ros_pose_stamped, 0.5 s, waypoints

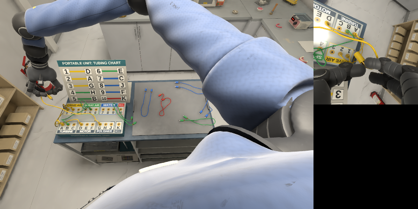R 779 296 264, -4 39 -92, 15 91 38, 1, tips 0 -11 158, 15 7 160, -15 17 159. Base. Head -25 58. Camera 121 -31 902, 47 -22 -85, -43 -90 0
pose: {position: {x: 0.7785, y: 0.2956, z: 0.2640}, orientation: {x: -0.070, y: -0.978, z: -0.196, w: 0.036}}
gripper: {position: 0.0008}
thumb: {thumb_x: 0.0000, thumb_y: -0.0115, thumb_z: 0.1580}
index: {index_x: 0.0152, index_y: 0.0065, index_z: 0.1595}
middle: {middle_x: -0.0152, middle_y: 0.0171, middle_z: 0.1590}
base: {forward: 0.0000, left: 0.0000, turn_left: 0.000}
head: {pan: -0.441, tilt: 1.017}

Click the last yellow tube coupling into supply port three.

pose: {position: {x: 0.7713, y: 0.2873, z: 0.2354}, orientation: {x: 0.227, y: -0.920, z: -0.316, w: -0.039}}
gripper: {position: 0.0000}
thumb: {thumb_x: 0.0000, thumb_y: -0.0089, thumb_z: 0.1559}
index: {index_x: 0.0152, index_y: 0.0029, index_z: 0.1583}
middle: {middle_x: -0.0152, middle_y: 0.0164, middle_z: 0.1590}
base: {forward: 0.0000, left: -0.0001, turn_left: -0.001}
head: {pan: -0.439, tilt: 1.017}
